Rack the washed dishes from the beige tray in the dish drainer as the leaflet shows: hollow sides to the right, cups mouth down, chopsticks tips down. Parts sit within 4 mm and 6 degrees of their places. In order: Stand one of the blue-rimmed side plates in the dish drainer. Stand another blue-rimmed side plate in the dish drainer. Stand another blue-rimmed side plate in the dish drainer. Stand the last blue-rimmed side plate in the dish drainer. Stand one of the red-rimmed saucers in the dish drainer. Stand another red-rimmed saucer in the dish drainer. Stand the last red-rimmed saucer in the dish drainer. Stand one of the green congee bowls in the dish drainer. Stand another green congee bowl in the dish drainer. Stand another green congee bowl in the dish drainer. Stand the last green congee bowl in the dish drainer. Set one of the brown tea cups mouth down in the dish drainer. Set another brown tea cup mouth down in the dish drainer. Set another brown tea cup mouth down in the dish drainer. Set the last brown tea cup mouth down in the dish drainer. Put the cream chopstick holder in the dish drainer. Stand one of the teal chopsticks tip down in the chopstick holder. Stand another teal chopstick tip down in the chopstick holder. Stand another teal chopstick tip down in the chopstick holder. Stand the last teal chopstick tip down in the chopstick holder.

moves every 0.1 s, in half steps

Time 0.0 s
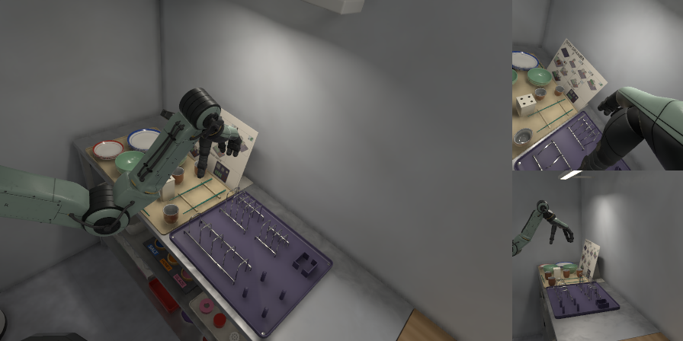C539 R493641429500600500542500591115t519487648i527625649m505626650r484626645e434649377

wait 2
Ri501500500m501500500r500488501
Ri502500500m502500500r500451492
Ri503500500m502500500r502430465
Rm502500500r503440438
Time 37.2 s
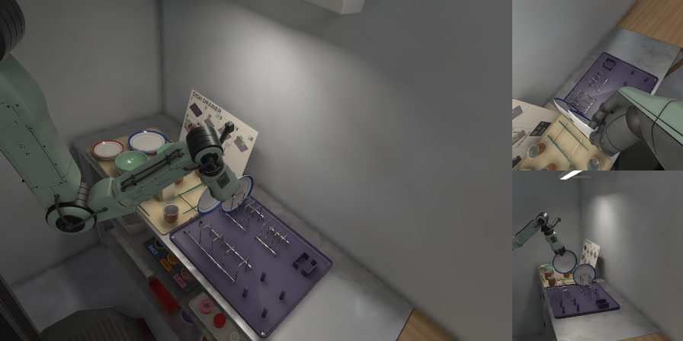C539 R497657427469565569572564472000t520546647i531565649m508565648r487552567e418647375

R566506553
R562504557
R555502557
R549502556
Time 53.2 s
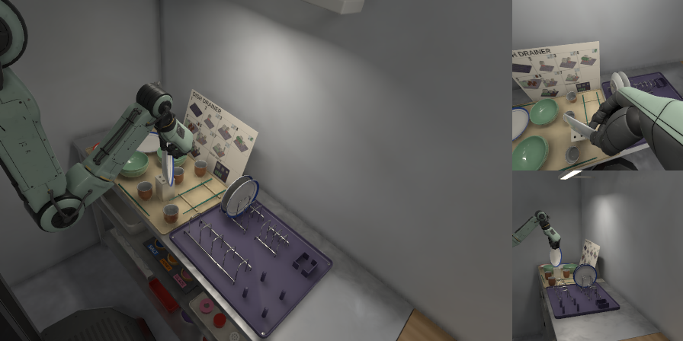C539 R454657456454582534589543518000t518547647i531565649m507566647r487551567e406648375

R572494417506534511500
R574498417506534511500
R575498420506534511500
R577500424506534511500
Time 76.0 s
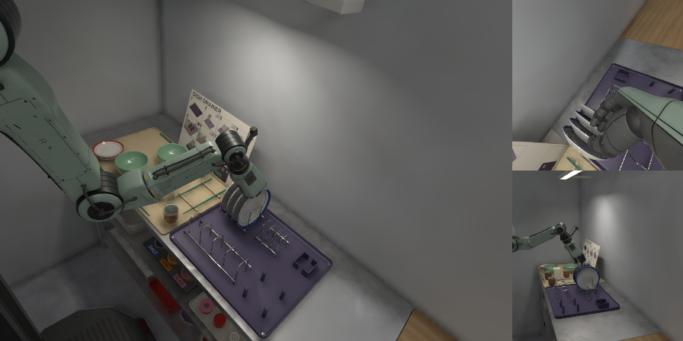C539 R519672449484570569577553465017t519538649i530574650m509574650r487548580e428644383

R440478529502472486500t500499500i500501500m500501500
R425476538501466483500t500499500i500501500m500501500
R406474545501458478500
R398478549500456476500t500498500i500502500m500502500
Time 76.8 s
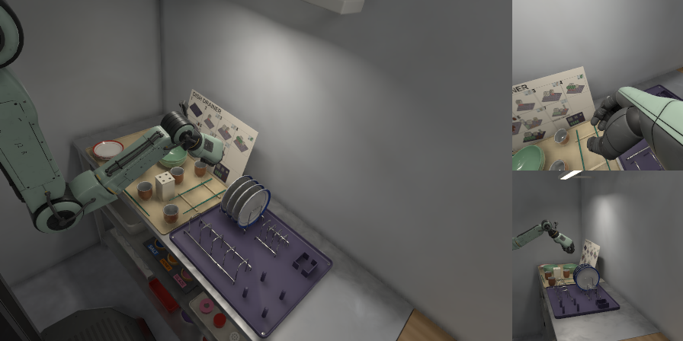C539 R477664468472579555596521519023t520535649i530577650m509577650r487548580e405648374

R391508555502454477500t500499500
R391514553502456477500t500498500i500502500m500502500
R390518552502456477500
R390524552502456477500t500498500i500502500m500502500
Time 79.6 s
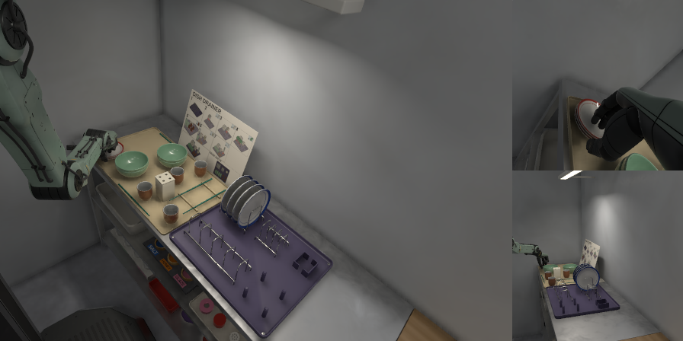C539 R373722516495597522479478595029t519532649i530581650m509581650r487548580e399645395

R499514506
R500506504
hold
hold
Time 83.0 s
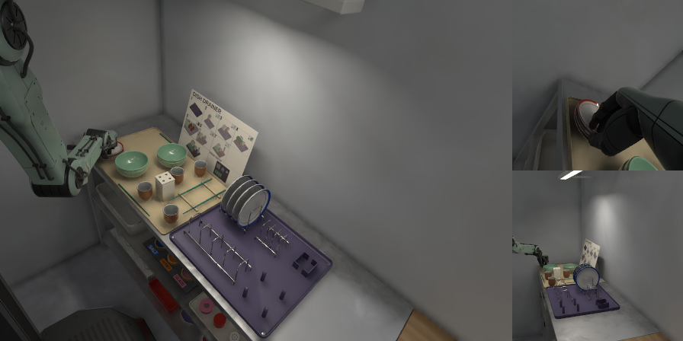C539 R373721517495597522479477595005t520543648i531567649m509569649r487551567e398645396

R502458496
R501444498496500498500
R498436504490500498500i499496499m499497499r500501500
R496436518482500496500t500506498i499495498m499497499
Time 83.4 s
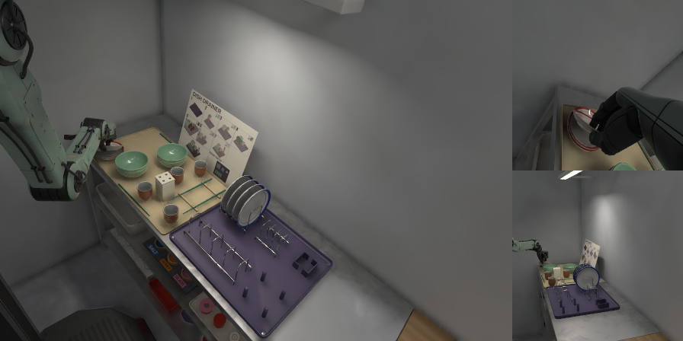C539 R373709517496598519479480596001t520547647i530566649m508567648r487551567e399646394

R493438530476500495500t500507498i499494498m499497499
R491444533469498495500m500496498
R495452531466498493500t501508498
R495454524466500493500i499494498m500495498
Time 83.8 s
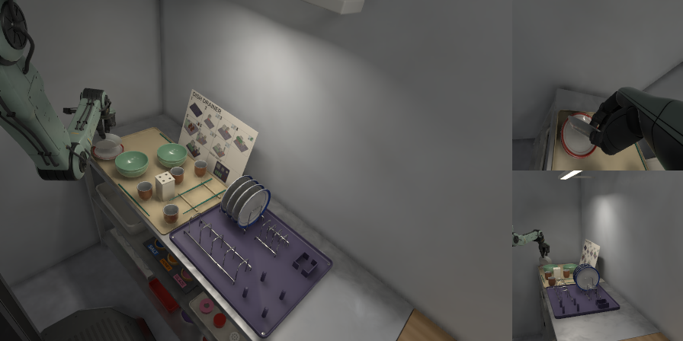C539 R372697522500600498478502598000t520547647i530565649m508567649r487552567e396640410

R499452517466502493500
R509452519471508495500
R522454524478516501500
R543460522487524505500
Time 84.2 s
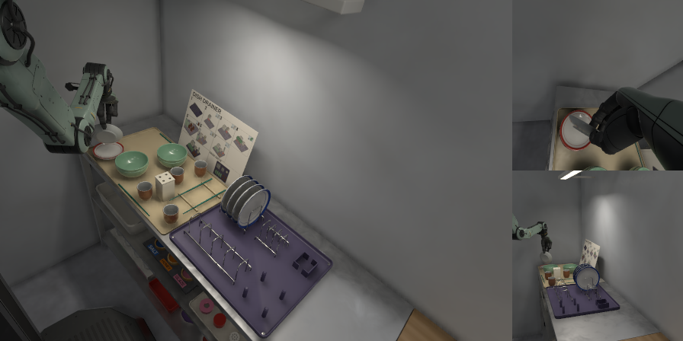C539 R374687526502597476485524596000t520547647i531564649m508567649r487552567e394632427

R559462521495530506500
R576462513497534507500
R588460506498536508500
R594460497498536508500
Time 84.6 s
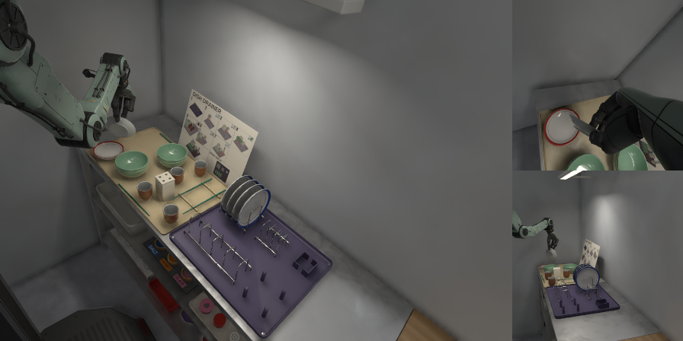C539 R389679529489596474508527596000t520547647i531564649m508567649r487552567e400630429

R597462490498536508500
R600466485497532507500
R600468478497530505500
R600468474497530505500
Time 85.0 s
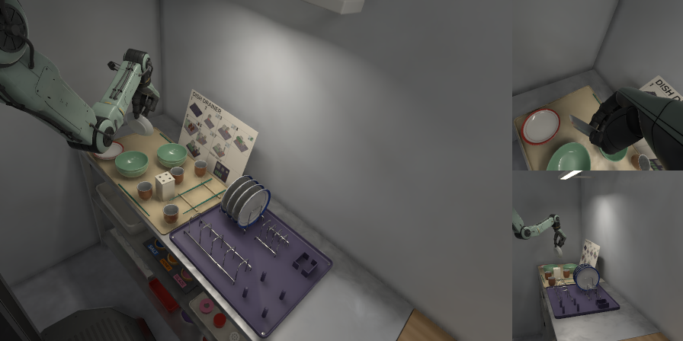C539 R411671526477595477531529591000t520547648i531564649m508567649r487552567e409631427

R598470470497528505500
R598472470497526505500
R597474468497526505500
R596474465497526505500
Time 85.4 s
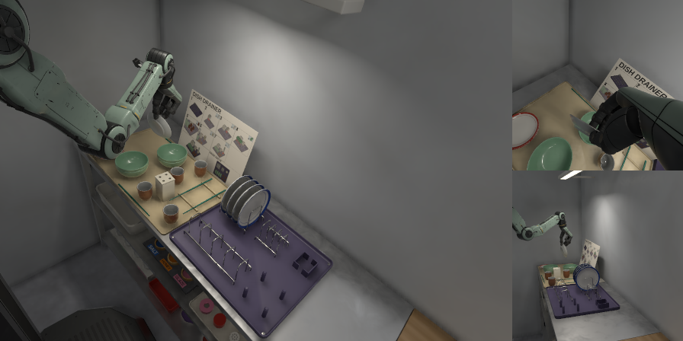C539 R432665519468593482548532581000t520547648i531564649m508567649r487552567e418632425

R596474463497524505500
R597476461497524505500
R596478459497524505500i498493498
R595480458497524505500
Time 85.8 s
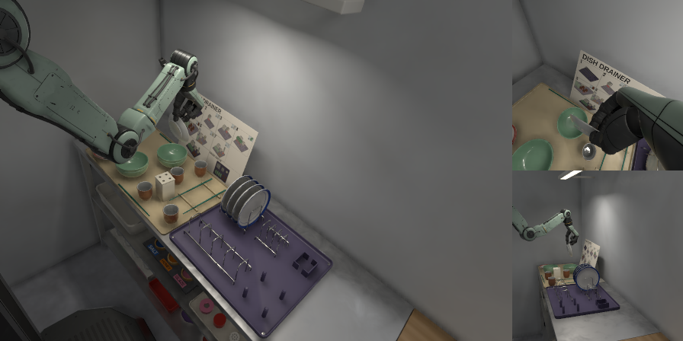C539 R454659511460591488561536570000t520547648i530564649m508567649r487552567e427631422

R593478457500524504500
R592480454498524504500
R593482451497524505500
R593484451497524505500
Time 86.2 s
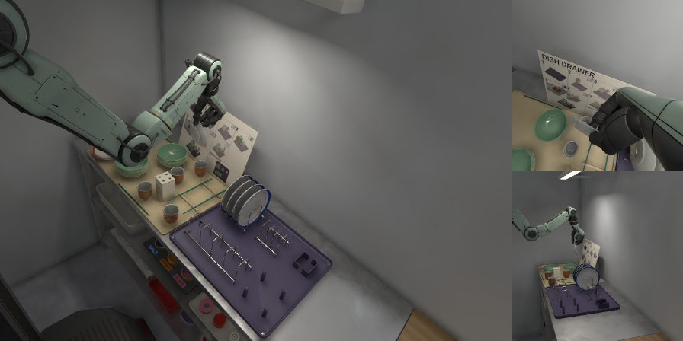C539 R474655501455589496572539557000t520547648i530564649m508566649r487552567e436630419

R593484451497524505500
R590484449497524505500
R589486446497524505500
R589486446498524504500
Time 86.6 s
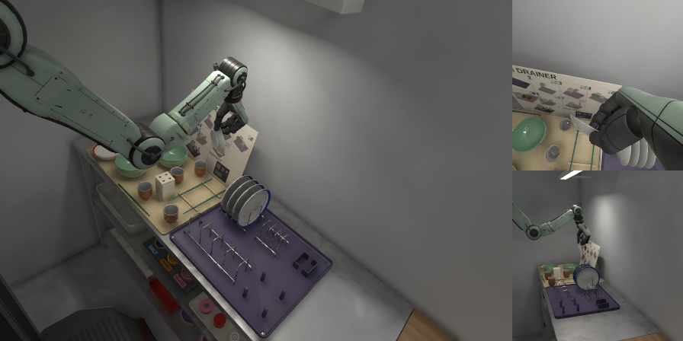C539 R495652490450587503579544542000t520547648i530564649m508566649r487552567e446627416

R590488445498526504500
R589490442499526506500
R587492441499526506500
R585494440497528505500
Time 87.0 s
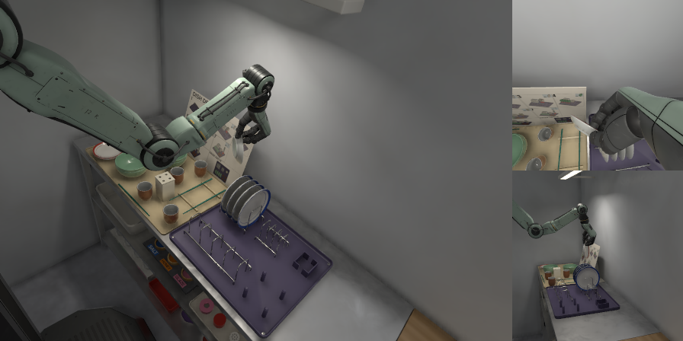C539 R515649478448584513584548526000t520546648i530564649m508566649r487552567e457622411

R582498437497530505500
R582500432497530505500
R579502431497532505500
R578504428499534506500
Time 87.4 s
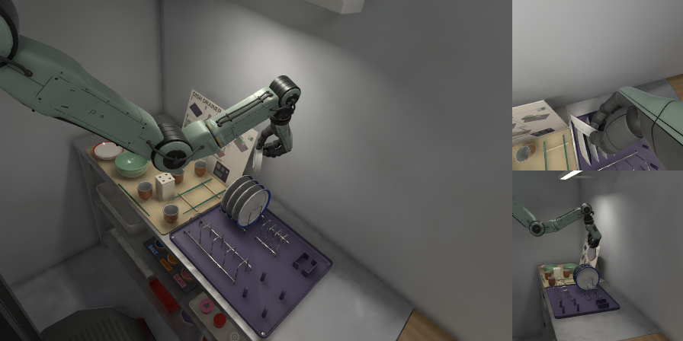C539 R533649464448582524585553504000t520546648i530564649m508566649r487552567e466618406

R572512425498536508500
R561516427497536507500
R548522430497536507500
R535526435497536505500
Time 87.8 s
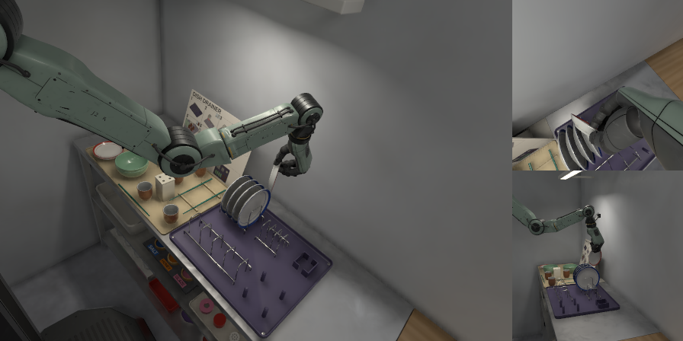C539 R547653448451578538578559481000t520546648i530564649m508566649r487552567e473614398

R522530439497534505500
R506536445497534507500
R494538451497532507500
R487534461499528506500
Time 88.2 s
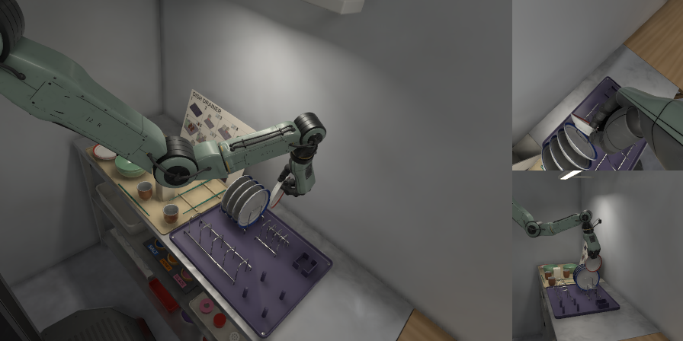C539 R550661436458577548567562460000t520546648i530564649m508566649r487552567e471618392

R487526472500520504500
R492516485499510502500
hold
hold
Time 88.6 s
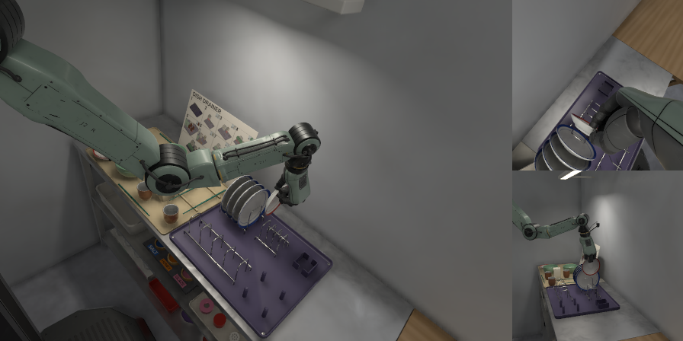C539 R548665432461576552562564454000t520546648i530564649m508566649r487552567e468622390

hold
R500498500499500502500
R498504499498502499500
R497518501497504496500
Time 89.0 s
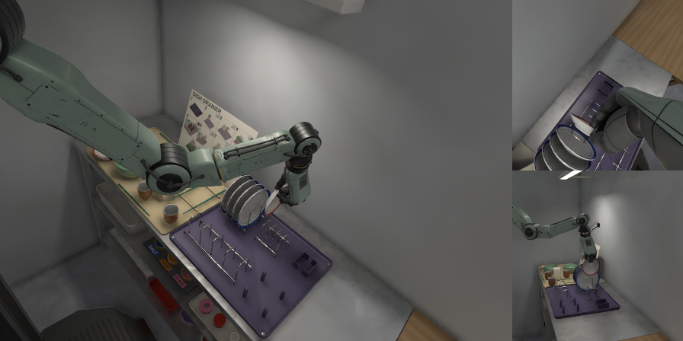C539 R548665432462576552562563453000t520546648i530564649m508566649r487552567e468622390

R495528502497508496500
R495528502495510496500
R496530500496508494500
R497532501498506495500
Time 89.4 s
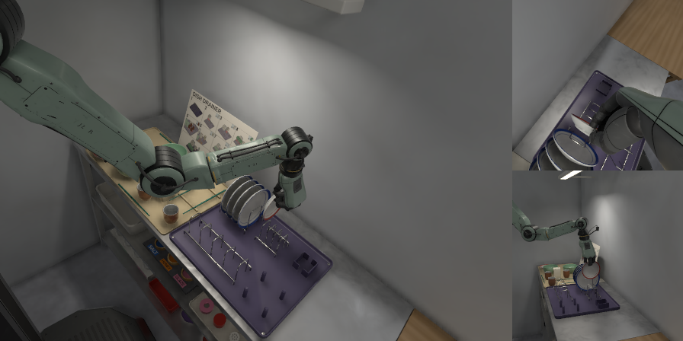C539 R548672432467579552561560448000t520546648i530564649m508566649r487552567e464625390

R497534501499504497500
R500536500
R500538500
R500540500
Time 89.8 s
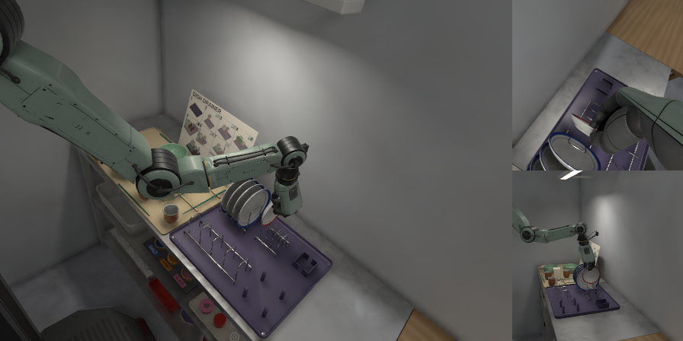C539 R548680432469579552561559446000t520546648i530564649m508566649r487552567e462626390

R501542498
R503548495
R503552495
R502550496
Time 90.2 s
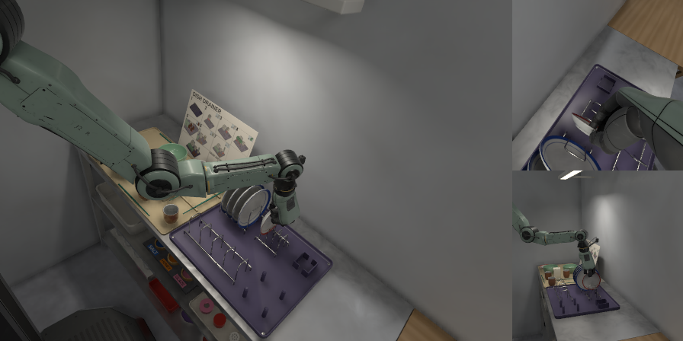C539 R548691432469579552560559446000t520546648i530564649m508566649r487552567e462626390

R501540498
R500530500
R500518500
hold
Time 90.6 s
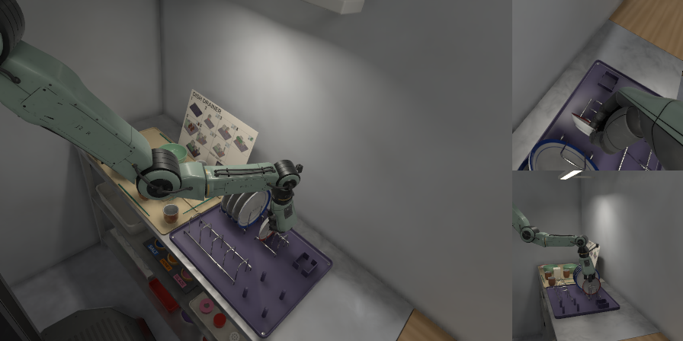C539 R548698432469579552561559446000t520546648i530564649m508566649r487552567e463626390

hold
hold
R500500500t500507498i499495498m500497499
Rt500502500i500498500m500499500
Rt500499500i500501500m500501500
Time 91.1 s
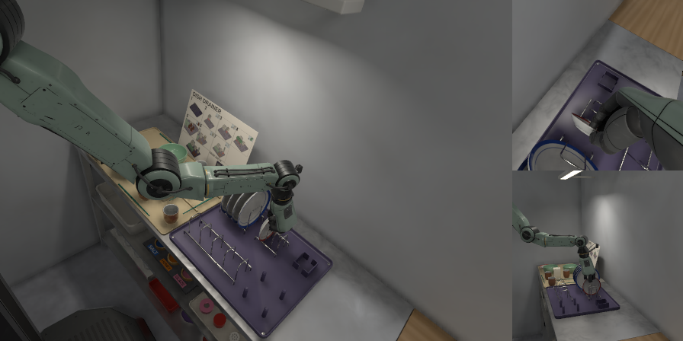C539 R548698432469580552561559446000t519546648i530564650m508566649r487552567e463626390

hold
Rt500499499i500501499
Ri500501500m500501500
Rt500498500i500503500m500503500
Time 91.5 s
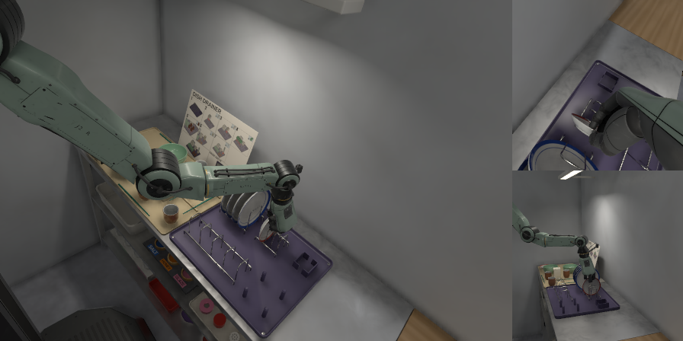C539 R548698432469580552561559446003t519544648i530565649m508568649r487552567e463626390

Ri500502500
hold
R500496500t500498500i500504500m500501500r500498504
R500490500t500497501i500505501m500502501r500497507
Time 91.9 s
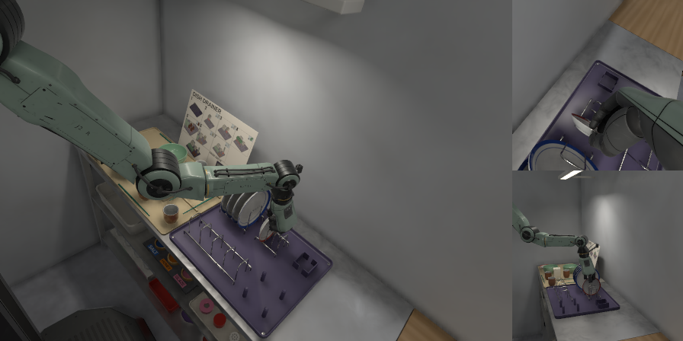C539 R548698432469580552561559446007t519542648i530568649m508570649r487551568e463626390

R500478500m500502501r500497508
R500466500m500502501r500499507
R500462500t501499500i501501500r500500505
R500466500
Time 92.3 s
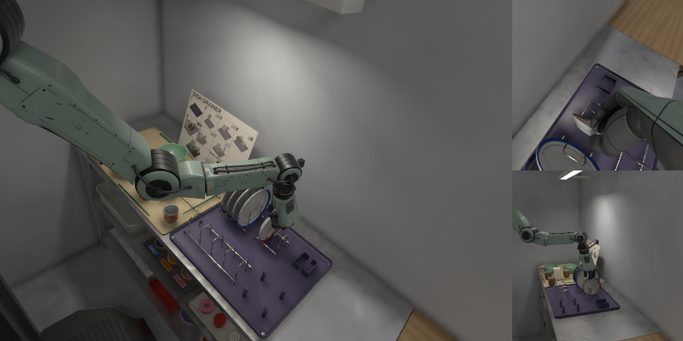C539 R549691432470580552561558446013t519540649i530572650m508573650r487549578e462627390

R500480500r500500502
hold
hold
R483486508501494498500t500499500i500501500m500501500
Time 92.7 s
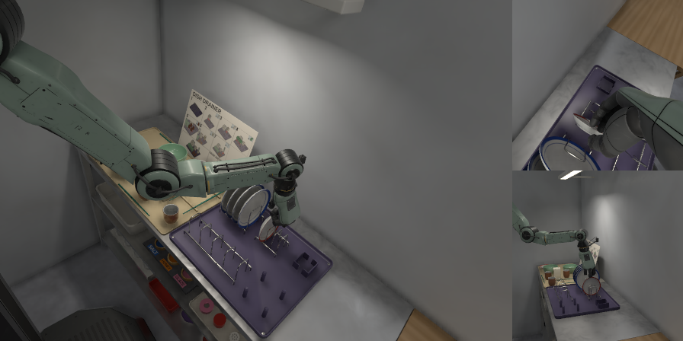C539 R549689432469580552561559446014t520539649i531573650m508573650r487549579e462627390

R466470517501486494500m500502500
R445456528502478490500
R431446534505472489500t500499500i500501500
R420442540506466487500t500499500i500501500m500501500
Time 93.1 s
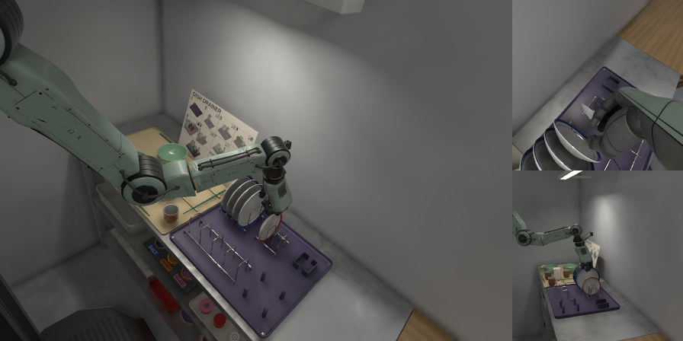C539 R537680437468581549572554457016t520538649i531574650m508575650r487549580e452633389

R413442545505462485500t500499500i500501500
R407444549506462483500t500498500i500502500m500501500
R402448549508460484500
R399454550507460485500t500498500i500502500m500502500
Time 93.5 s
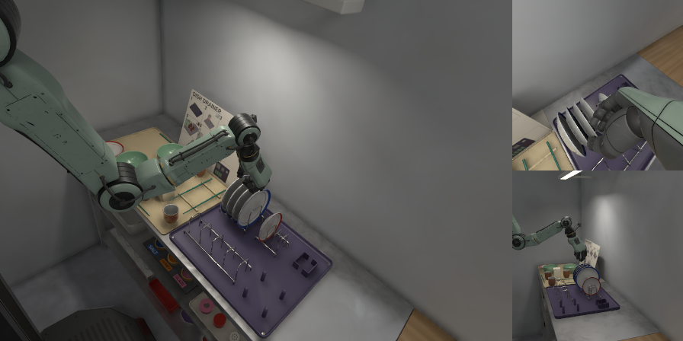C539 R517667447466584542588544482020t519537649i531576650m508576650r487549580e437640389

R399460552507460485500
R399468552507460485500t500499500i500501500
R402474549507462485500t500499500i500501500m500501500
R417482541506466487500t500499500
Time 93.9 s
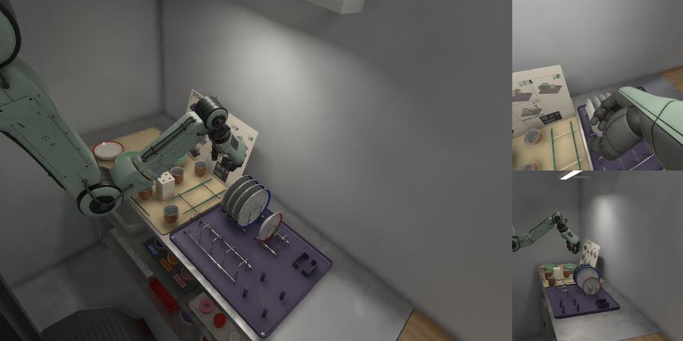C539 R495660457466587535594532511023t519535649i531577650m508577650r487549580e425644387

R431488534506472492500i500501500m500501500
R436492532505476494500t500499500m500501500
R434494533504476491500t500499500i500501500m500501500
R418498539506470487500t500498500i500501500m500501500
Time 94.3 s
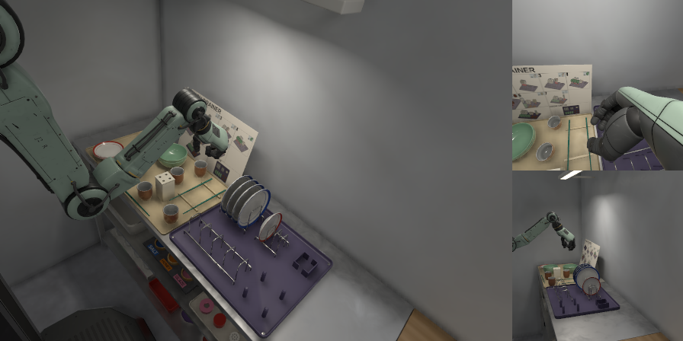C539 R480658465467589531592524530025t519534649i531578650m508578650r487549580e417646385

R402502549507464485500
R394508552506460483500t500498500i500502500m500502500
R392512551508460484500i500501500m500501500
R394520552508462484500i500501500m500501500
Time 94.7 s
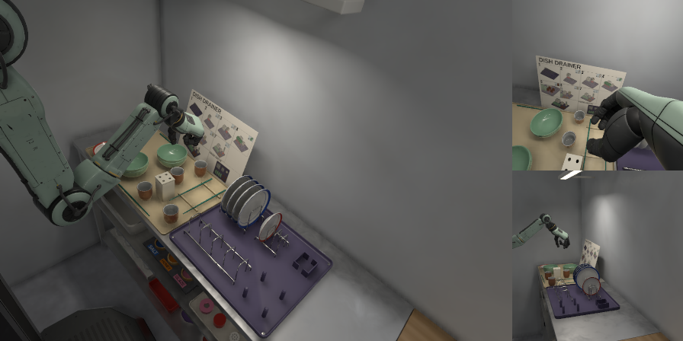C539 R457659475470592526582510557028t519532649i531580650m508580650r487549580e408648379

R397526551508462484500
R395532550507462485500
R396538549507462485500
R398544548508462484500
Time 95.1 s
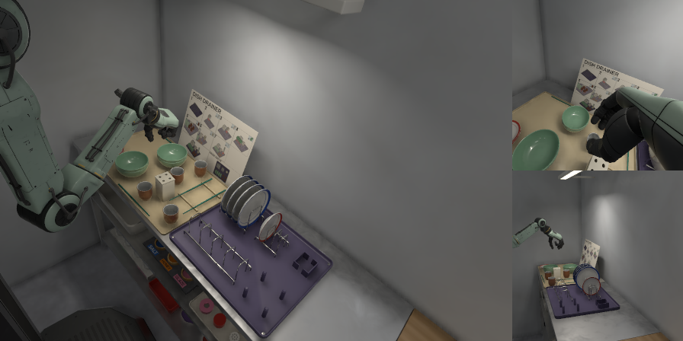C539 R434666487476595521562498578029t519532649i531580650m508580650r487549580e403648374

R400548548508462484500
R403554547507464485500
R406558545507464485500
R409562544507464485500
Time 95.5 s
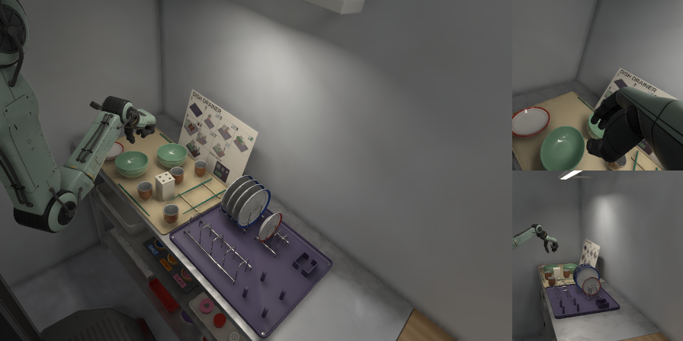C539 R412678497483597519537488592029t519532649i531580650m508580650r487549580e402648374

R409566544507466485500
R412572543506466487500
R414574542506466487500
R417576541508466488500
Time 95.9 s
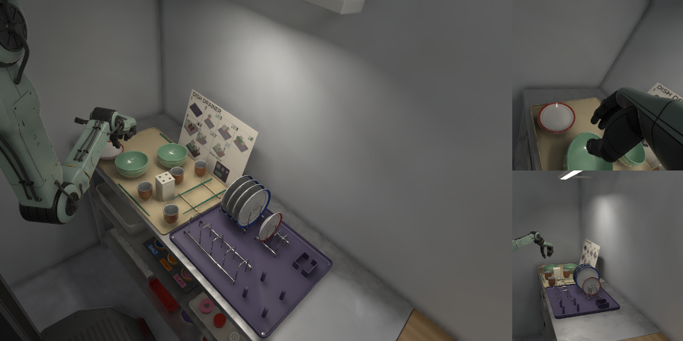C539 R393694506489598519509482598029t519532649i531580650m508580650r487549580e402648379

R421578538508468488500
R429576533506472487500
R441566528505474489500
R458550520503480493500
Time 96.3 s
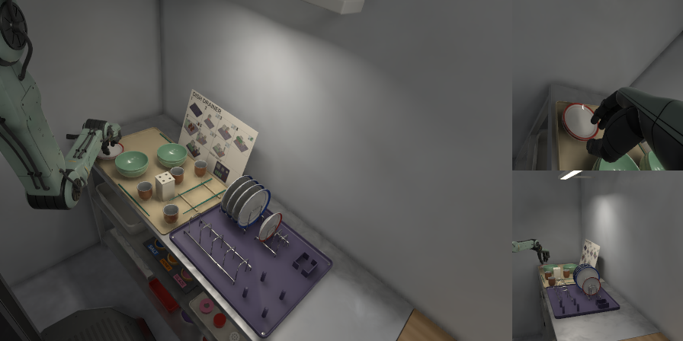C539 R377710514495598521485479597029t519532649i531580650m508580650r487549580e400647389

R472534513504488497500
R486516507503494499500
R496504503
hold
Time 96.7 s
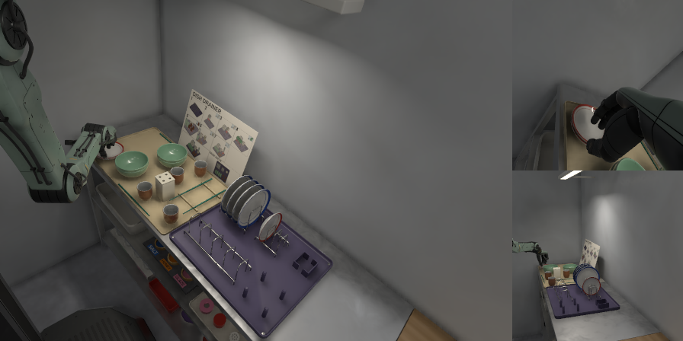C539 R373715515495597522479478595029t519532649i531580650m508580650r487549580e399646392

hold
R499518502
R499536502
R500540504
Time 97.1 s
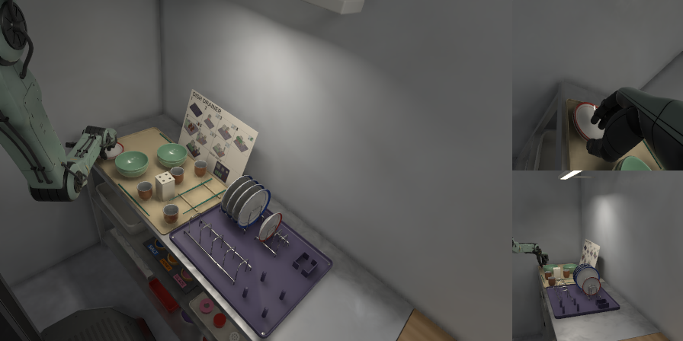C539 R373719516495597522479478595029t519532649i531580650m508580650r487549580e399646394

R500538504
R499526506
R497514505
R498506504
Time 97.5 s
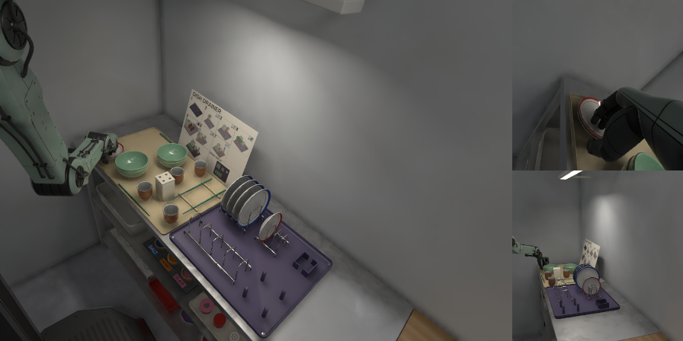C539 R373725517495597522479478595029t519532649i531580650m508580650r487549580e398645397

hold
hold
Rt500502500i500498500m500498500
Rt501505500i500494500m500495500
Rm500495500
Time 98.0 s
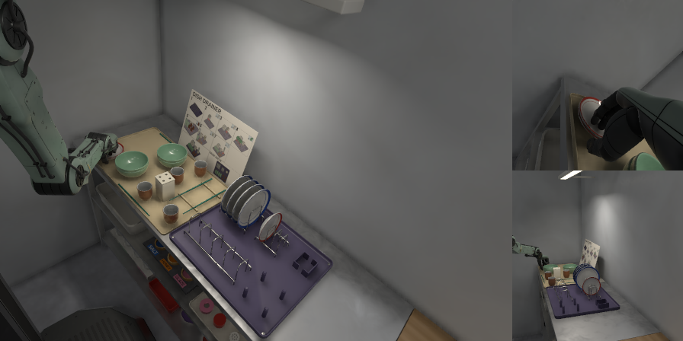C539 R373725517495597522479477595025t519534649i531578650m508578650r487549580e398645398

Rt500504500i500494500m500494500
Rt500503500i500494500m500494500
Rt500503500i500494500m500494500
Rt500504500m500494500
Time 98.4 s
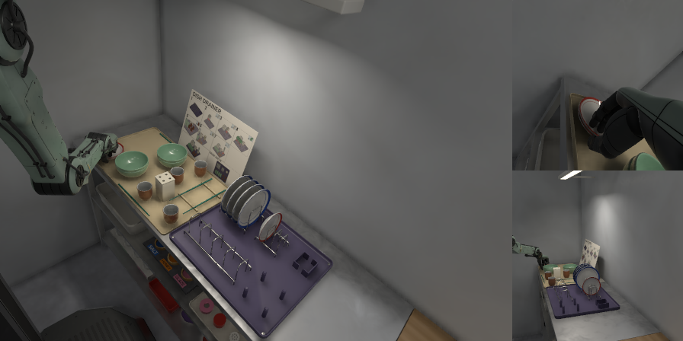C539 R373725517495597522479477595013t520538649i531571650m508571650r487549580e398645398

Rt500499500i499500500m500494500
Rt500501500i499498500m500499500
Rt500506498i499496498m499498498r500500499
Rt501508498r500500497
